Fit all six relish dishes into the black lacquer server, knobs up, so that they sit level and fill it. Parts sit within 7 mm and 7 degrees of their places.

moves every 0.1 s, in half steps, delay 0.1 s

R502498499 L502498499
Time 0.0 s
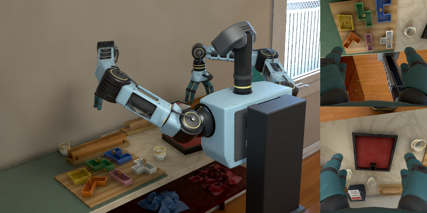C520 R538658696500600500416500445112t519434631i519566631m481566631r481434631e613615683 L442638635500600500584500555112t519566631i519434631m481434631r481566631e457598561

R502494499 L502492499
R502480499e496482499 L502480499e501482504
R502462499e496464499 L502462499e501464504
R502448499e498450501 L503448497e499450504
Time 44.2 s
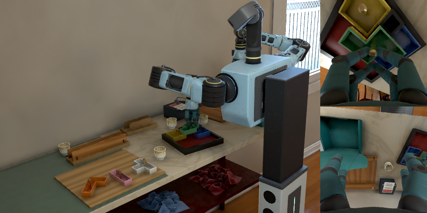C520 R596648751500600500428500430112t519434631i519566631m481566631r481434631e668618744 L529699715500600498532502595009t519511630i519487630m481495631r481505631e494620653

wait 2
L501498496
L503502495500498502500
L505506495i500530482
L505508495
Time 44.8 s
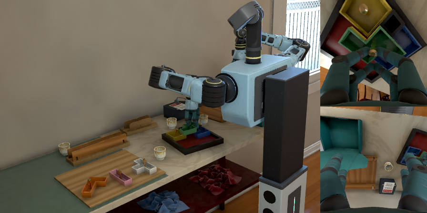C520 R596648751500600500428500430112t519434631i519566631m481566631r481434631e668618744 L530700715499600498532502595008t519511630i519487630m481495631r481505631e494620653

L503510497
L501510496
L499512496
L499510496
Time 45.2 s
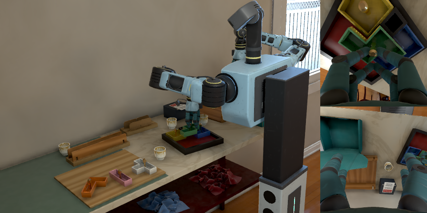C520 R596648751500600500428500430112t519434631i519566631m481566631r481434631e668618744 L530702715499600497532503595008t519511630i519487630m481495631r481505631e494621654

L500510498
L500510498
L500512498
L501512496
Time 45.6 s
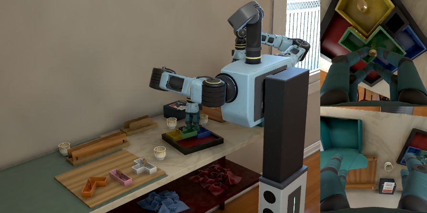C520 R596648751500600500428500430112t519434631i519566631m481566631r481434631e668618744 L530704715499600498532503595008t519511630i519487630m481495631r481505631e494622654

L501512496
L499512496e503502503
L499512496e505502505
L499510498
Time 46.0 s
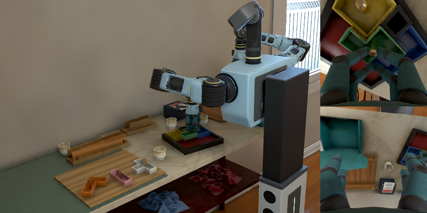C520 R596648751500600500428500430112t519434631i519566631m481566631r481434631e668619744 L530707715499600497532503595008t519511630i519487630m481495631r481505631e495623654

L500510498
L500512498
L501510496
L501506496
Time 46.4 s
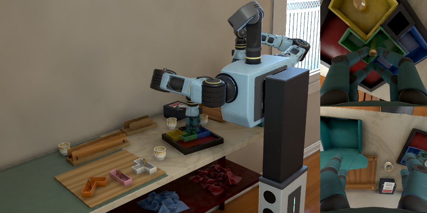C520 R596648751500600500428500430112t519434631i519566631m481566631r481434631e668619744 L530709715499600497532503595008t519511630i519487630m481495631r481505631e495624655

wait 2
Lt500491497i500516493m500516492r500484492
Lt500499500i500499500m500501500r500501500
L500498498t500502500i500498500m500498500r500502500
Lt500504500i500496500m500496500r500504500
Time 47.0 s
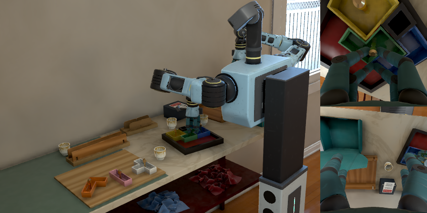C520 R596648751500600500428500430112t519434631i519566631m481566631r481434631e668619744 L530709715499600498532503595011t519512630i519485631m481494631r481507631e495624655

L500496498t500509500i500493500m500486500r500512500
L499492498t500509501i500492500m500487500r500512500
L499474498t500504501i500497500
L494454492500496500500i500501500
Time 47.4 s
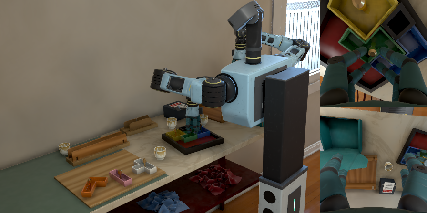C520 R596648751500600500428500430112t519434631i519566631m481566631r481434631e668619744 L530709715499600498532503595025t519520631i519479631m481484632r481516631e495624655

L470442472500482500500
L439442446500466500500
L407456419500448500500
L387472401500436500500
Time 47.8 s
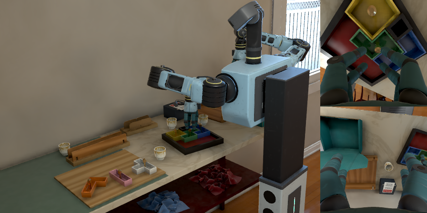C520 R596648751500600500428500430112t519434631i519566631m481566631r481434631e668619744 L526700712499600498524502597025t519521631i519479631m481480631r481520631e491619650

L378486393500430500500
L377494391500428500500e446484371
L377498391500426500500e458488370
L379500389500426500500
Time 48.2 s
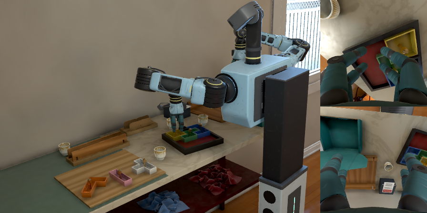C520 R596648750500600500429500430112t519434631i519566631m481566631r481434631e668619744 L507697695500600499486501599025t519520631i519480631m481480631r481520631e479615629

L379500389498426500500
L378500387498428500500
L378502387498426500500
L380502385500426502500
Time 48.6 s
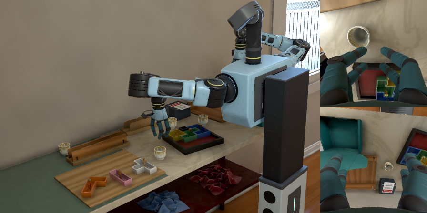C520 R596648751500600500428500430112t519434631i519566631m481566631r481434631e668619744 L486697677501600500446501584025t519520631i519480631m481480631r481520631e475615606

L382502386500426502500
L382502386498428501500
L382500386498428501500
L382500386498426501500
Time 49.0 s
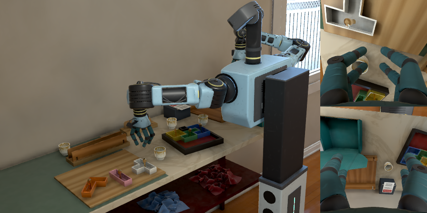C520 R596648750500600500428500430112t519434631i519566631m481566631r481434631e668619744 L464697656501600500413501550025t519520631i519480631m481480631r481520631e479619583

L383500384498426501500
L383502382498426501500
L385502382500428502500
L387500383500426502500
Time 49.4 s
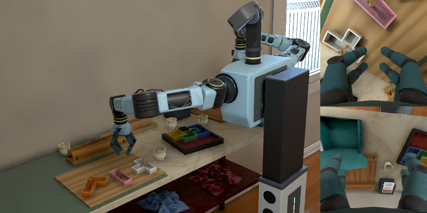C520 R596648750500600500428500430112t519434631i519566631m481566631r481434631e668619744 L444697637502600501400501509025t519520631i519480631m481480631r481520631e483622573

L387500383498428501500
L391500384498428501500
L401500395497436503500
L416500409497442503500
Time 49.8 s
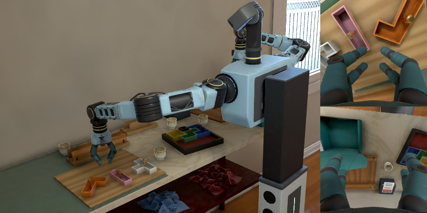C520 R596648750500600500428500430112t519434631i519566631m481566631r481434631e668619744 L425697618502600501405502468025t519520631i519480631m481480631r481520631e483623572

L434500428497456503500e489496526
L452500447498466501500e490496524
L473498468e494496517
L487498484500490502500e495500511
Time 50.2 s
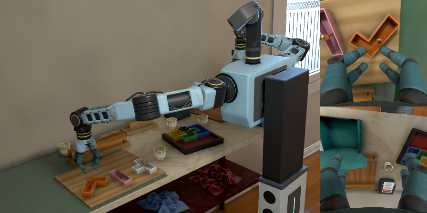C520 R596648750500600500428500430112t519434631i519566631m481566631r481434631e668618744 L415697607501600501415501447025t519520631i519480631m481480631r481520631e482623575

Le500498502
hold
hold
hold
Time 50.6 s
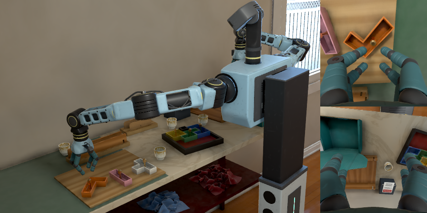C520 R596648750500600500428500430112t519434631i519566631m481566631r481434631e668618744 L413697605500600500418500443025t519520631i519480631m481480631r481520631e481623576

hold
L504498501
L506498501
hold
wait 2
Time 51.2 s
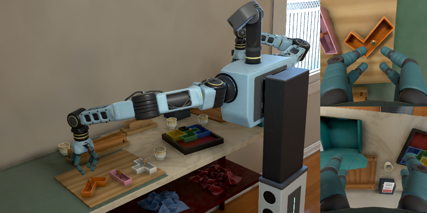C520 R596648750500600500428500430112t519434631i519566631m481566631r481434631e668618744 L413697605500600500418500443025t519520631i519480631m481480631r481520631e481623576

L502524499500502500500
L503548497t500494500i500504500m500506500r500495500
L503564497
L502560499t500494500i500504500m500506500r500495500
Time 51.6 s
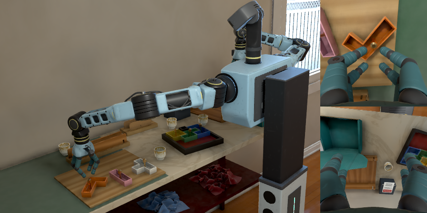C520 R596648750500600500428500430112t519434631i519566631m481566631r481434631e668618744 L413704605500600500417500444018t519516631i519482631m481484631r481517631e481624578

L502542499500500502500t500494500i500504500m500506500r500495500
L502522499t500494500i500504500m500506500r500495500
Lt500499500i500499500m500506500r500495500
Lm500506500r500495500
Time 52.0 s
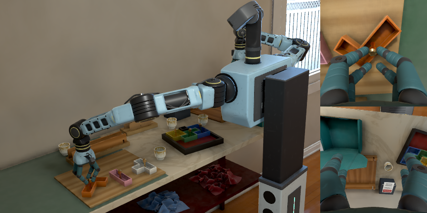C520 R596648750500600500428500430112t519434631i519566631m481566631r481434631e668618744 L413709605500600500417500444012t519512632i519484631m481489631r481512631e480626579

Lm500506500r500495500
Lr500495500
Lt500498499i500502499m500502499r500499499
Lt500490496i500513495m500513493r500488494
Lt500483492i500524489m500523485r500477486
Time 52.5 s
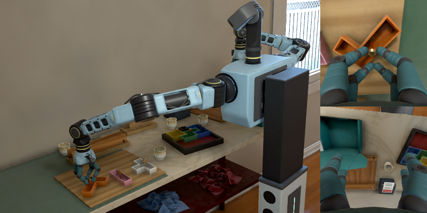C520 R596648750500600500428500430112t519434631i519566631m481566631r481434631e668618744 L413709605500600500417500444011t519511631i519484631m481495631r481508631e480626579

Lt500479489i500531484m500529480r500471481
L502494499
L502488499t500481490
L502468499
L502448500
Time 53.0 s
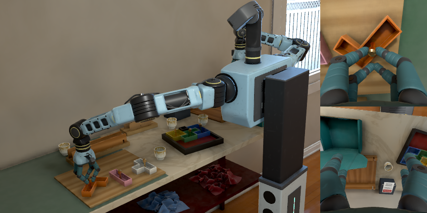C520 R596648750500600500428500430112t519434631i519566631m481566631r481434631e668618744 L413709605500600500417500444009t519510630i519485630m481496630r481506630e480626579

L502422500
L502408500
L502410499
L502426499
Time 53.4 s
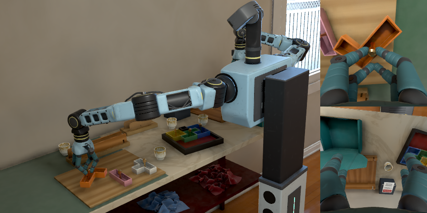C520 R596648750500600500428500430112t519434631i519566631m481566631r481434631e668618744 L413696605499600500417500444009t519510630i519485630m481496630r481506630e482623575

L504456499
L502478500
hold
hold
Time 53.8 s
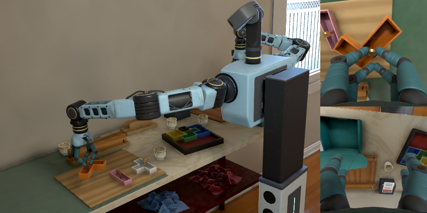C520 R596648750500600500428500430112t519434631i519566631m481566631r481434631e668618744 L413689605500600500417500444009t519510630i519485630m481496630r481506630e483622574

hold
L517498515500504500500
L531498533500508500500
L555498559500514500500
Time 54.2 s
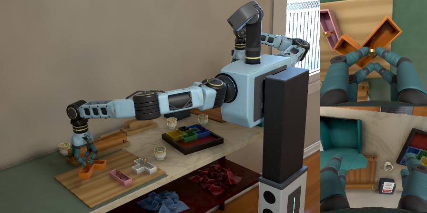C520 R596648750500600500428500430112t519434631i519566631m481566631r481434631e668618744 L415689607500600500416500445009t519510630i519485630m481496630r481506630e483622573

L573496580500518498500
L591496597500522498500
L601496606500524498500
L608498610500524498500e498492510
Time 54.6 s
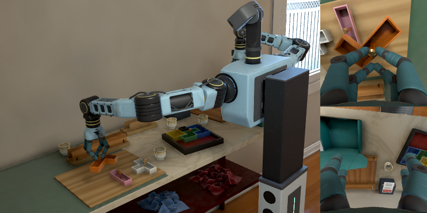C520 R596648750500600500428500430112t519434631i519566631m481566631r481434631e668618744 L426689620500600500411500453009t519510630i519485630m481496630r481506630e484622571

L610498610500526498500e491488518
L613498609501526496500e487484526
L615498607501526496500e483484535
L618498606501526496500e481480545
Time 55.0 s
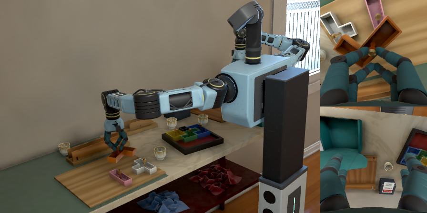C520 R596648750500600500428500430112t519434631i519566631m481566631r481434631e668619744 L444689638500600499406500467009t519509630i519485630m481496630r481506630e483621573

L620496606502526499500
L621498603500526498500
L621496603500526498500
L624498599501526496500
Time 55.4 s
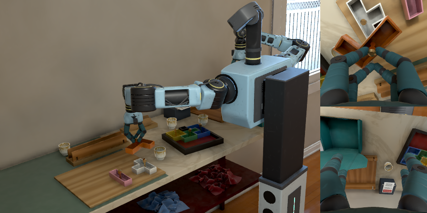C520 R596648750500600500428500430112t519434631i519566631m481566631r481434631e667619744 L465689659500600499401500483009t519509630i519485630m481496630r481506630e478617585

L626498598501526496500
L628498596503526497500e487478608
L630498597503526497500
L633498595500526498500t500482491i500530483
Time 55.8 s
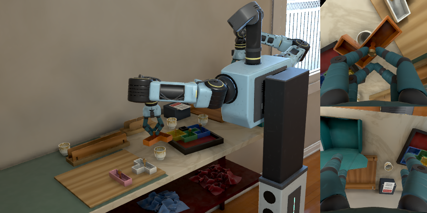C520 R596648750500600500428500430112t519434631i519566631m481566631r481434631e667619744 L484689673501600499400501497009t519509630i519485630m481496630r481506630e476614597

L633500593500526498500
L634498589500526498500
L637500588501526496500e533492630
L639498587501526496500e543500631
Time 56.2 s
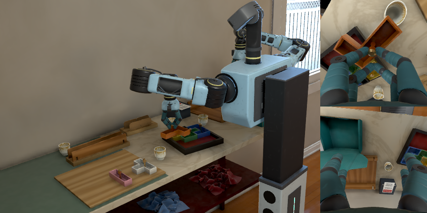C520 R596648751500600500428500430112t519434631i519566631m481566631r481434631e668619744 L508689691501600499401501514009t519510630i519485630m481496630r481506630e478612624

L641500587503526497500e556502630
L640506583502524499500
L637514578502524499500
L616530564500520498500
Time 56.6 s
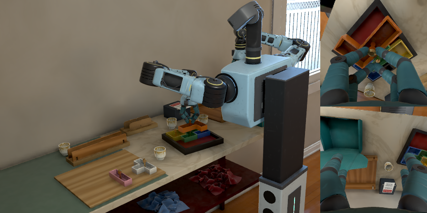C520 R596648751500600500428500430112t519434631i519566631m481566631r481434631e668619744 L531690706501600499404502528009t519510630i519485630m481496630r481506630e489613646

L587546547501516496500
L549554525
L523552508
L506534500
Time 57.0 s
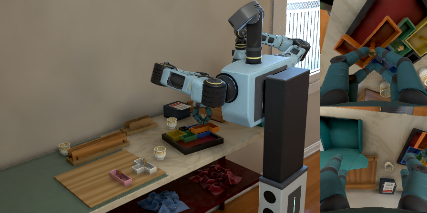C520 R596648751500600500428500430112t519434631i519566631m481566631r481434631e667619744 L543697712502600498406503534009t519510630i519485630m481496630r481506630e496617655

hold
L500504498502500500500
hold
hold
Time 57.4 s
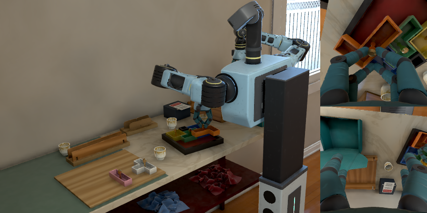C520 R596648751500600500429500430112t519434631i519566631m481566631r481434631e668619744 L543700712503600499406503534009t519510630i519485630m481496630r481506630e497619656

hold
L496498499500498500500
L495498503500496500500
L495502503
L498506500
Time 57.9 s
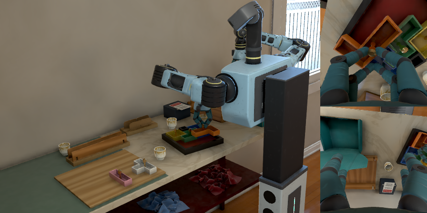C520 R596648751500600500428500430112t519434631i519566631m481566631r481434631e668619744 L542700713503600499406503533009t519510630i519485630m481496630r481506630e497620656

L499510498
L501512496
L501512496
L501512496
